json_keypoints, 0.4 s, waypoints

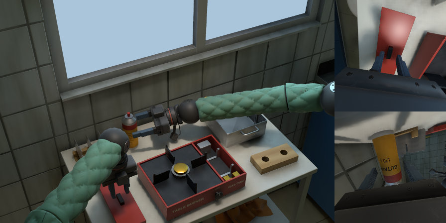R 921 333 904, 13 98 -14, -99 13 0, 76. L 673 456 881, 0 0 -100, 10 -99 0, 34. Camera -254 630 1985, 72 -26 -64, -35 -94 -1
{"right": {"points": [905.7, 215.0, 920.6, 968.5, 326.7, 903.7, 873.0, 339.0, 904.2]}, "left": {"points": [672.5, 456.6, 1001.3, 675.3, 429.7, 881.4, 669.9, 483.3, 881.3]}}

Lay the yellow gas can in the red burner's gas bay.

{"right": {"points": [905.7, 220.0, 921.4, 948.4, 334.3, 904.2, 892.5, 341.3, 904.2]}, "left": {"points": [672.5, 456.2, 1001.7, 675.4, 429.3, 881.7, 669.9, 482.9, 881.7]}}
